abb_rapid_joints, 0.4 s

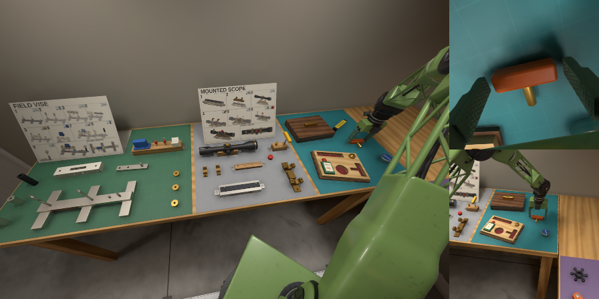R joints 6 48 90 0 43 -42, 943 -85 22, 0 0 -100, 59 -81 0, 92. Torso joints 625. Base. Camera 6 235 680, 56 34 -76, 52 -86 0
MoveAbsJ [5.5,47.8,89.7,0.3,42.6,-41.6], vmax, fine, tool0;
g_MoveTo 92.4;
Set_torso [624.5];
Set_base [0.0,0.0,0.0];

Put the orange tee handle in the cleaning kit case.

MoveAbsJ [5.5,47.9,89.7,0.3,42.6,-42.0], vmax, fine, tool0;
g_MoveTo 64.4;
Set_base [-0.1,0.1,0.0];
